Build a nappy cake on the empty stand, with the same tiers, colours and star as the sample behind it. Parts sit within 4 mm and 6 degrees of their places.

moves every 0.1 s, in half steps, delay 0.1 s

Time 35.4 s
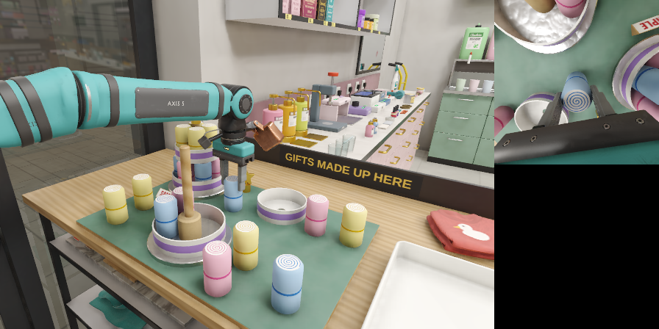C522 R492589438500600500423500564050

R499468499
R497440494500504500496
R485416475500514500500
R472408451500526500500
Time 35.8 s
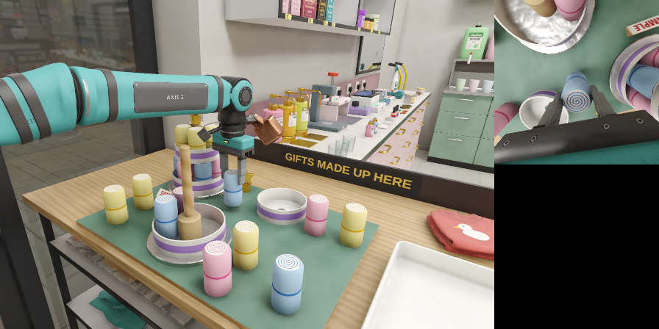C522 R491581437500600500425500567050

R459414427500536500500
R452426415500540500500
R447438410500540500500
R449442415500536500500
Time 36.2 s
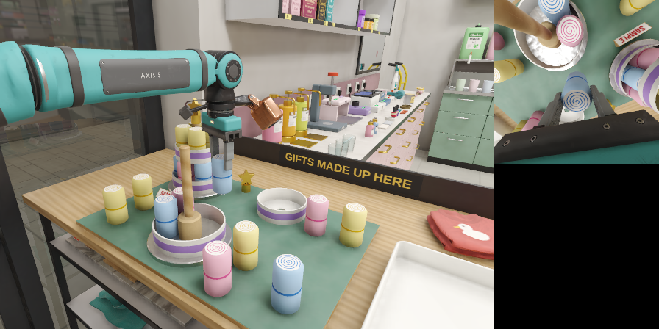C522 R484568425500600500441500581050

R456452427500530500500
R468462444500520500500
R482478466499512501500
R491488483
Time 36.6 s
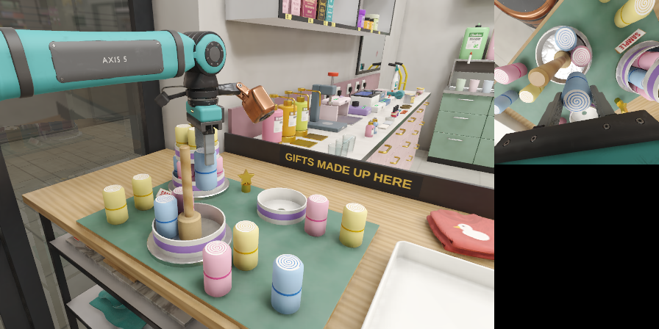C522 R477560412500600501456499590050

hold
hold
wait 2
R497518500501500499500
R496540499
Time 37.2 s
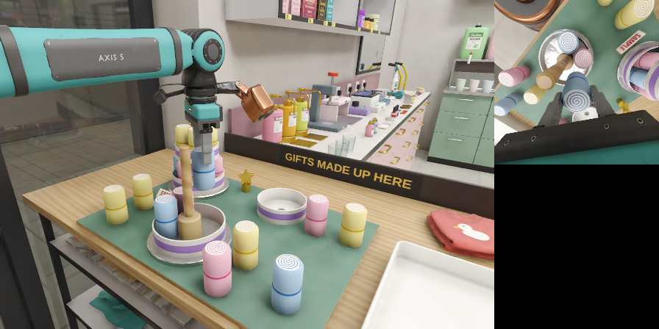C522 R476559411500600500457500590050

R496560499
R499568499
R499574499
R499574499
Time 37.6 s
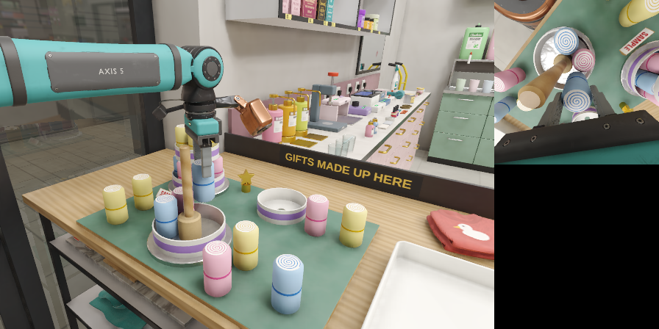C522 R476571411500600501457500590050

R499566499
R499556499
R499542499
R499530499
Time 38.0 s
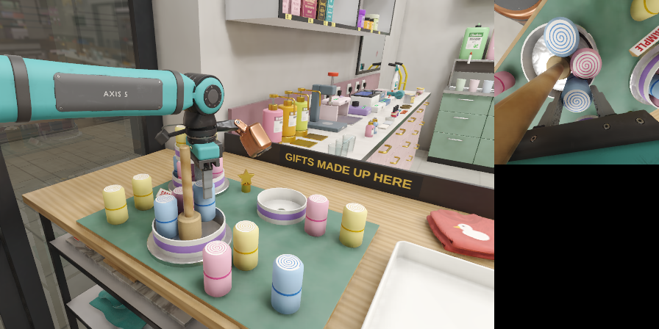C522 R476582412500600501457499590050

R500514497
hold
hold
R499498499
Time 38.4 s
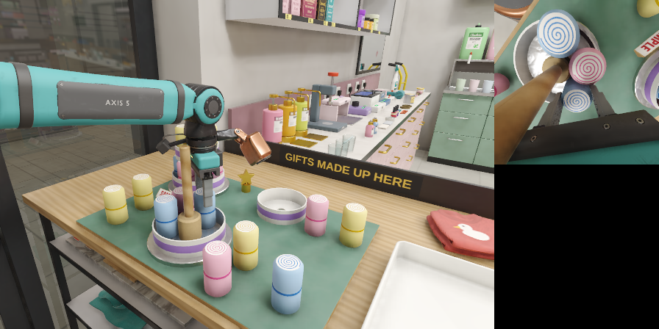C522 R476586411500600501457500590050

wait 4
R499500499
hold
hold
R499500499500500500510
R499500499500500500507
hold
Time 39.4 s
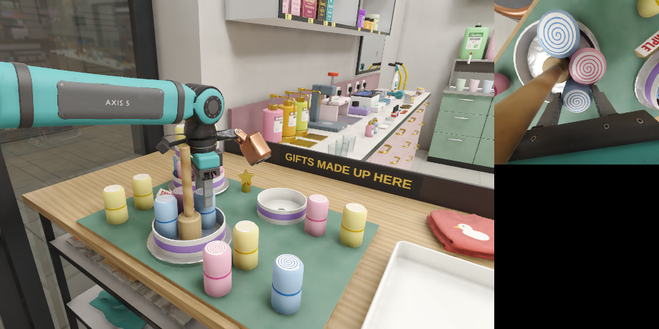C522 R476587412500600500457500590060

hold
R499480499
R499452499
R503418494501506499500
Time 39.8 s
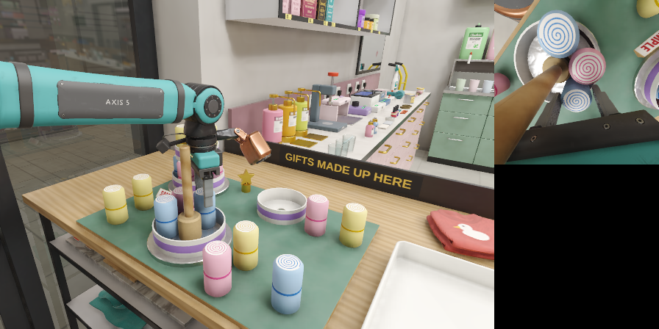C522 R476585412500600500457500590057

R512394487501518499500
R532406464500530500505
R557446438500538500500
R565490410500542500508
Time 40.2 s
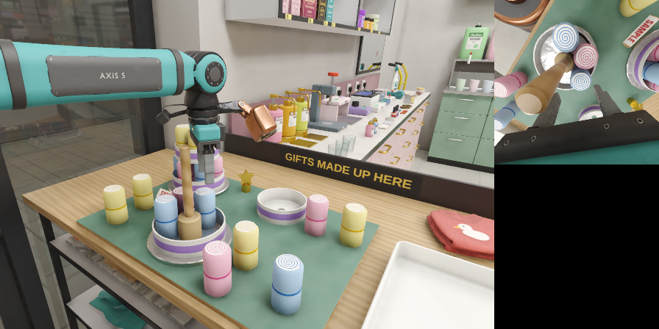C522 R479568408501600501469499595062

R554516391500544500500
R533526379499544501506
R516528374500542500500
R505528374499540499500
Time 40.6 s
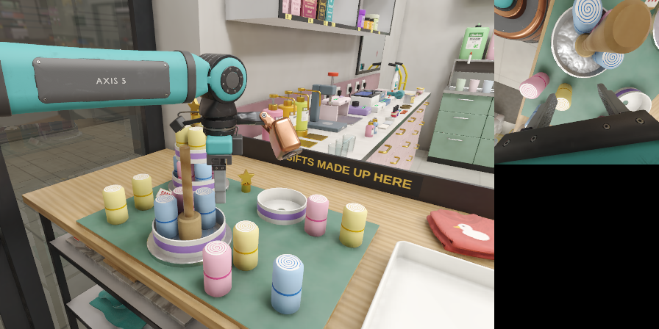C522 R489572386500600501500499600076

R499526377499538499500
R498524390499534499500
R497520411499526499500
R497514439497516500500
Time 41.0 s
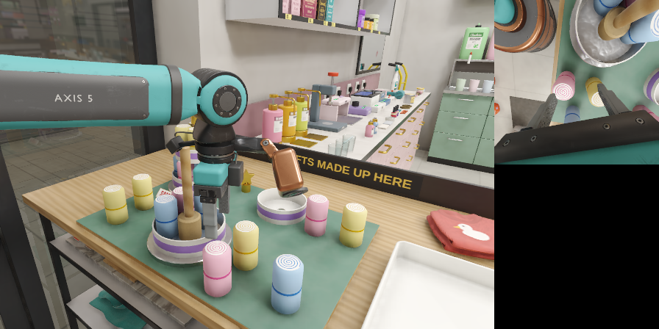C522 R489576367500600501520499598076

R498508468
R498502487
hold
hold
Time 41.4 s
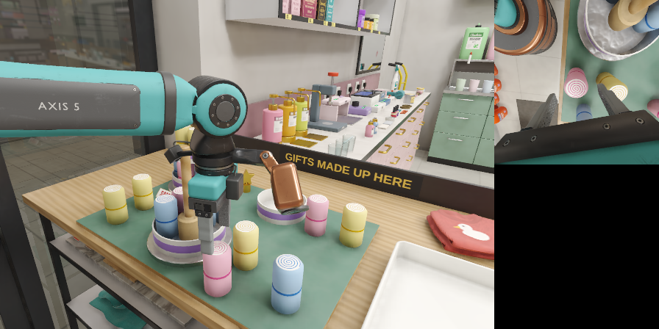C522 R489578361500600500525500597076

hold
R499516499501502499500
R497534497
R497546497
R499544499
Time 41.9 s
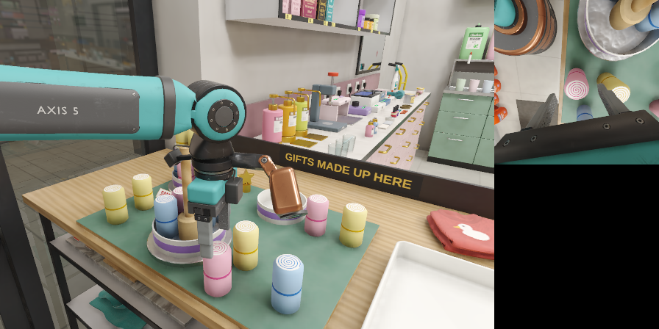C522 R489582361501600500526499597076

R499538499
R499528499
hold
hold
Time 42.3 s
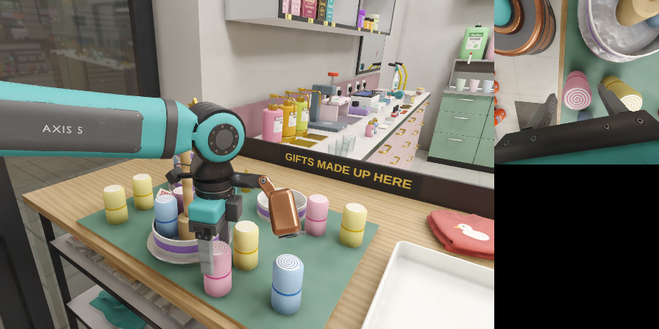C522 R489589361501600500526499597076

R497498500
R497498500500500500471
hold
hold
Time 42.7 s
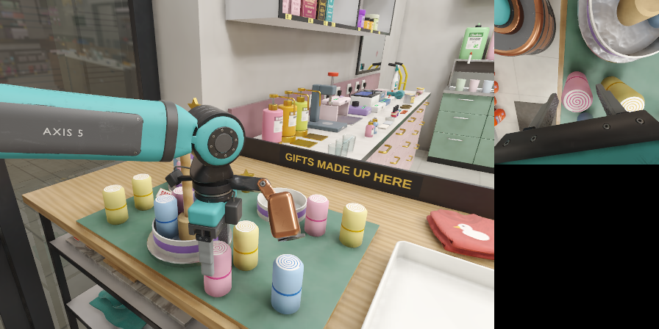C522 R489589361501600500526499597060

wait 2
R499498499500500500496
R499482499
R499456499
R497422503500502500500
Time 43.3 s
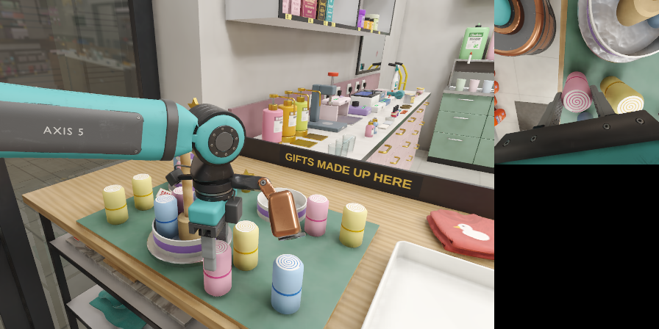C522 R489586361500600500526500597050

R497396509500508500500
R494390530500516500500
R488402561500522500500
R482426591500526500500
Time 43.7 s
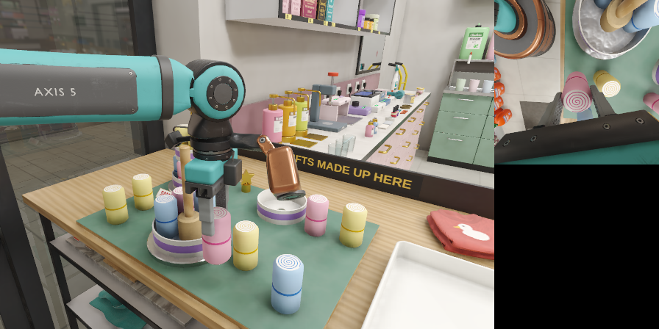C522 R488570364501600500532499595050

R478452609501528501500
R477470616501528501500
R475480615501526501500
R478486604500522500500
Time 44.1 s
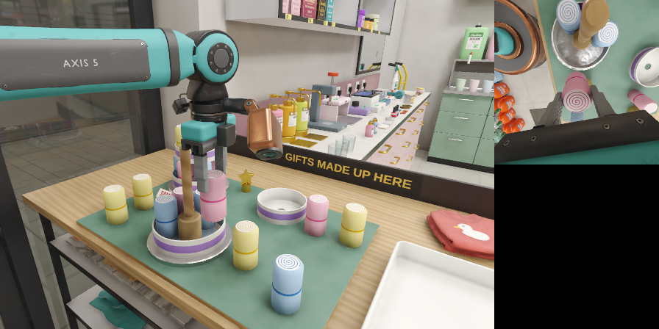C522 R485561384501600500548500588050

R482488582501516501500
R488492555501510501500
R492494528
R496498510500502500500
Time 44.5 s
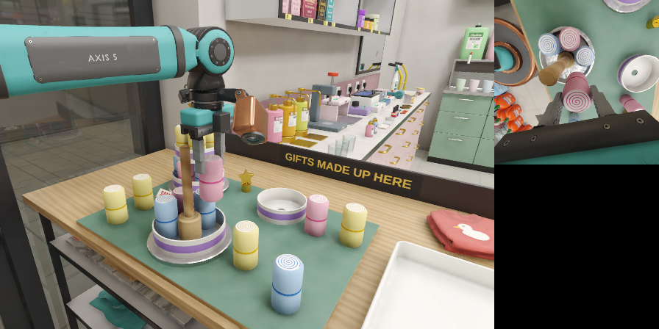C522 R482559399500600500557500582050

hold
hold
R500518500
R499540501
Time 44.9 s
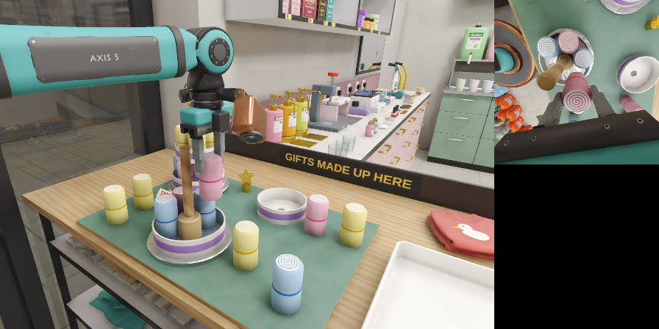C522 R482560399500600500557500582050

R497562500
R499568499
R497572497
R499572499
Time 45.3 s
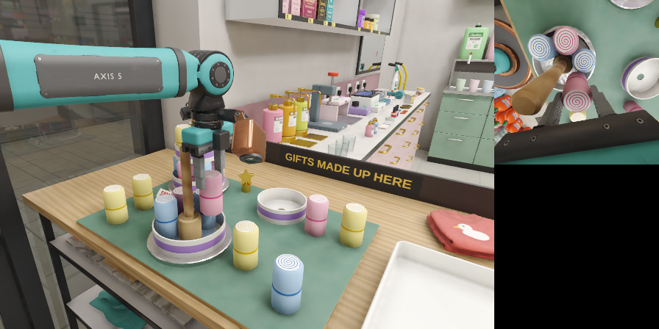C522 R482573399500600500557500582050

R499566499
R499558499
R499542499
R499530499
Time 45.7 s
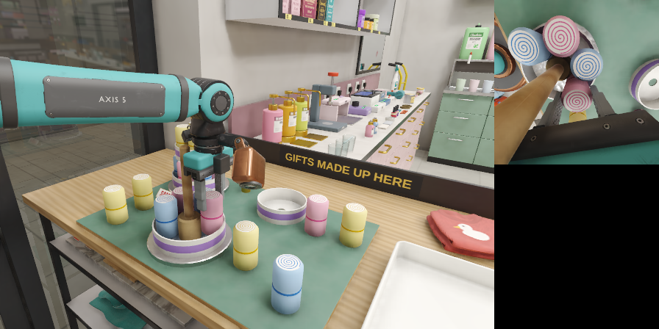C522 R482583400500600500557500582050

R499514499
hold
hold
R500500497500500500510
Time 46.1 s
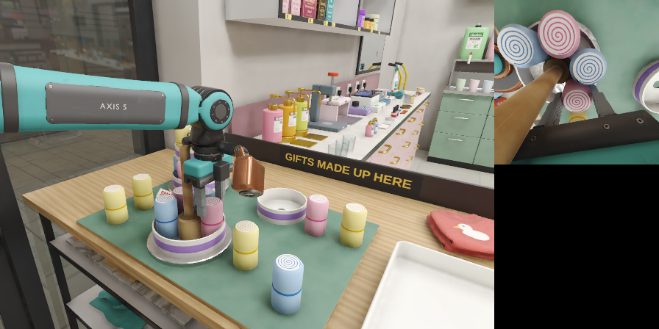C522 R482586400500600500557500582050

R500500497500500500507
hold
hold
R499492499
R499468499
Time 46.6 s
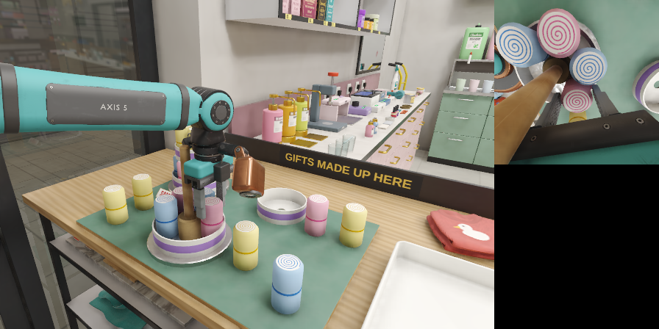C522 R482587399500600500557500582057

R501440496500498500500
R519424474499486496500
R539426448496472493504
R557452427496462490500
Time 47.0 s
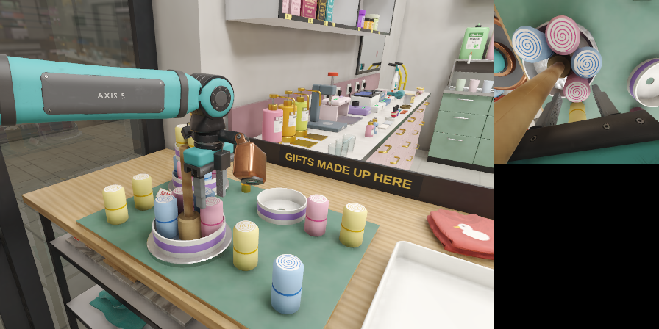C522 R484576397502600500553499585060

R565478418496458490506
R568494415497458489500
R566498417497458489505
R563498417498458487500
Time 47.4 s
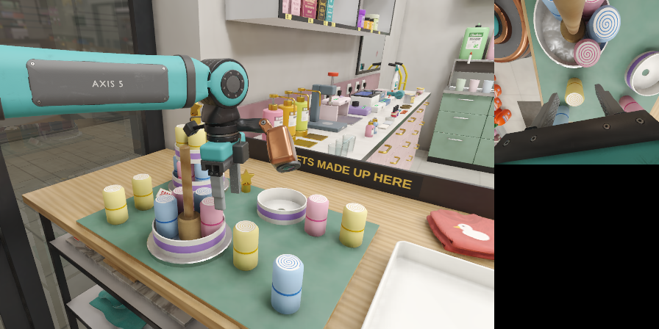C522 R496572382508600498528499596072

R564498420498458487504
R565498418498458487500
R565498418498458487500
R566502417500458486500
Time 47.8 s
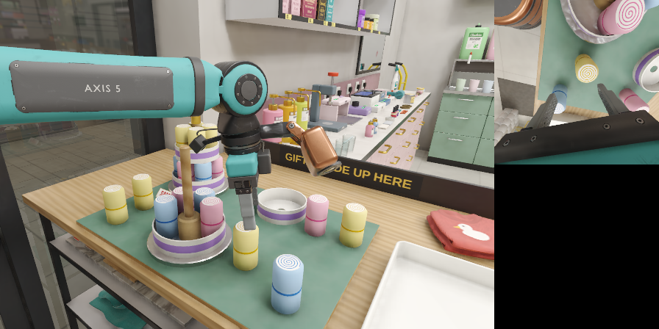C522 R508572367515599501501499600076

R565506421501462487500
R553518437501468490500
R537528455501476493500
R517524477
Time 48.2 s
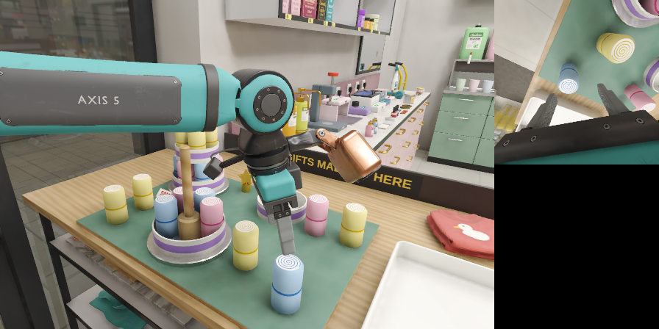C522 R518574355521598505480499598076

R504512490500494497500
hold
hold
hold
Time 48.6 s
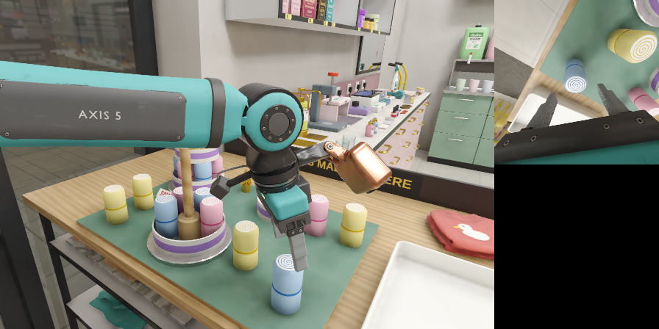C522 R521577352523597507473499596076

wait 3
R497498500
hold
hold
R496514501
R496532501500500497500
R496546501
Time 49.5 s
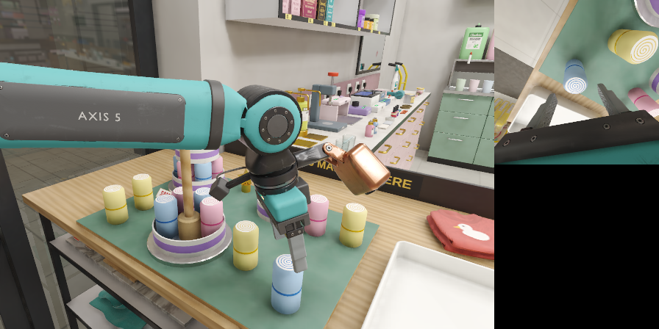C522 R520580352523597507473500596076

R497546500
R499538499
R499526499
R497514500
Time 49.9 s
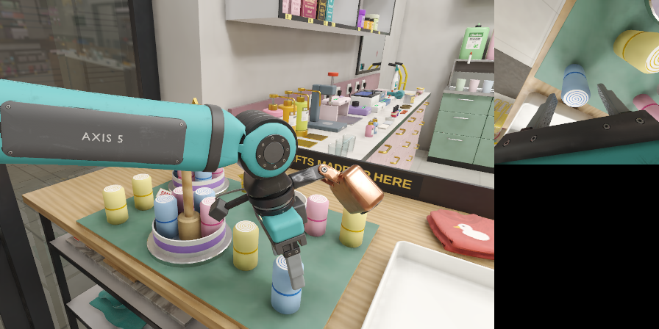C522 R520588352524597507473500596076

R497504500
hold
R499496499500502500471
hold
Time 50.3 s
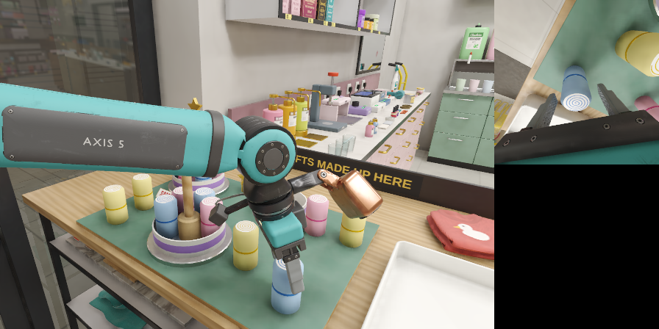C522 R520589352524597507473500596076

hold
hold
R497494500
R497470500500500500497
R497440500500498500497
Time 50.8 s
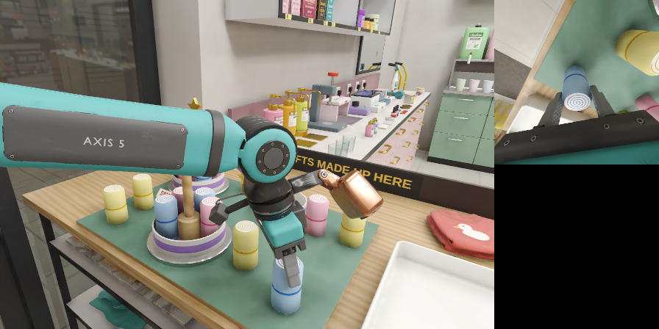C522 R520589352524597507474500597050

R493406504500492500500
R483390512500482500500
R461394529500472500500
R439410546500464500500
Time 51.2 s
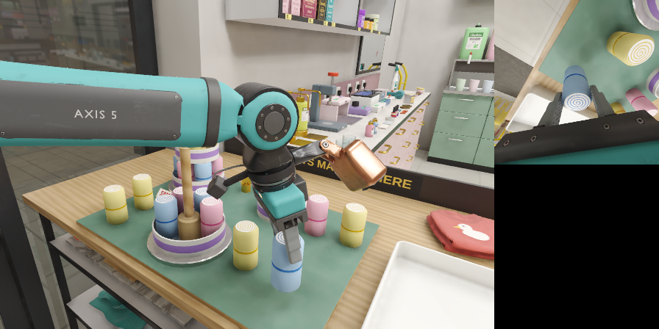C522 R519572354523597508467500594050

R419434561501460499500
R409452568501458499500
R407468571501458501500
R405476573501458501500
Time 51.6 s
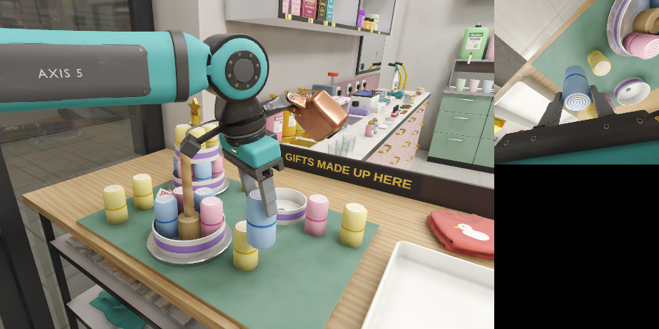C522 R504560365521597514445500583050

R404480574501458501500
R401480574501458501500
R402480573501460501500
R409488568501462501500
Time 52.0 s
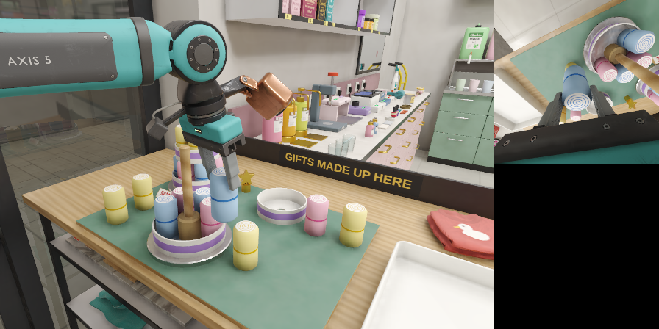C522 R487556379516597519424500565050

R426502554501470501500
R448518536501478501500
R473522519
hold
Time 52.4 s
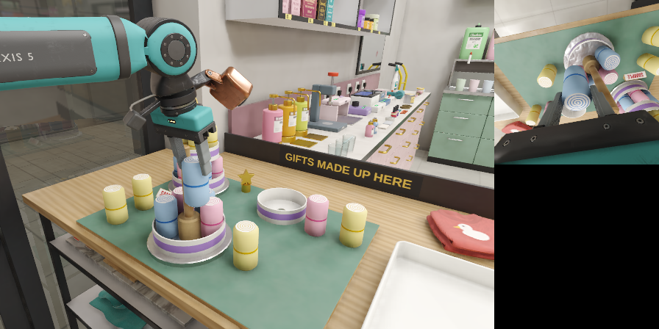C522 R475557388512597521414500551050

R497504500
hold
R499498499
hold
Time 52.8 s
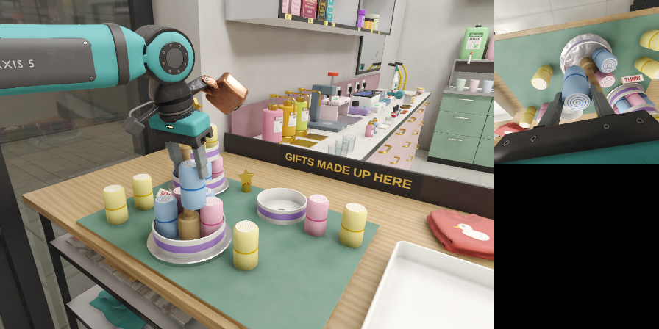C522 R474559389512597522413499550050

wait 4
R500498497
hold
hold
hold
R497518497
R497540497
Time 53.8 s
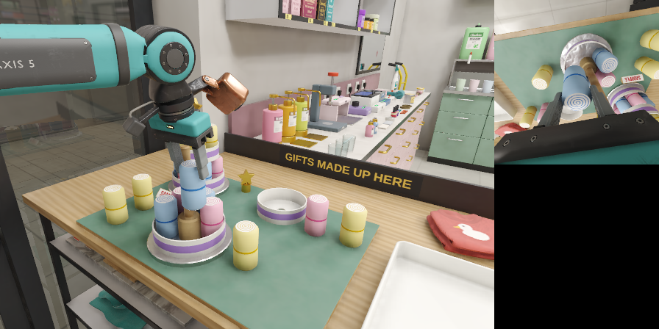C522 R474559388512597522414499550050

R497562497
R497570497
R497574497
R499574499
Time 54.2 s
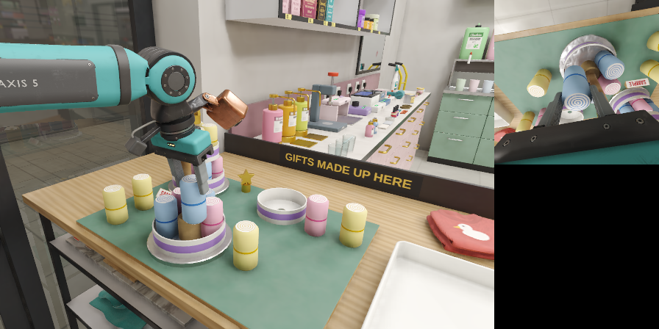C522 R474570388512597522414499550050

R499568499
R499558499
R497542497
R499530499
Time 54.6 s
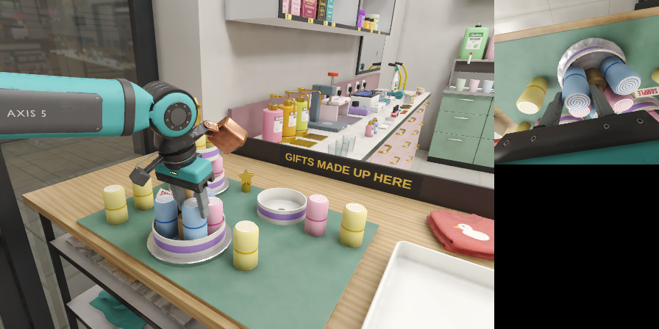C522 R474582388512597522413499550050

R499514499
hold
R499500499
hold
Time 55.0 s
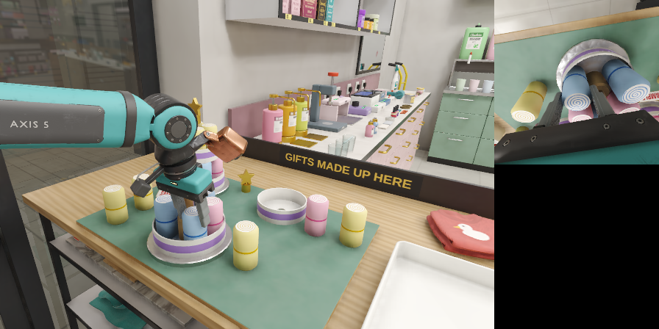C522 R474586388512597522414499550050

hold
R499500499500498500507
hold
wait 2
R499480499
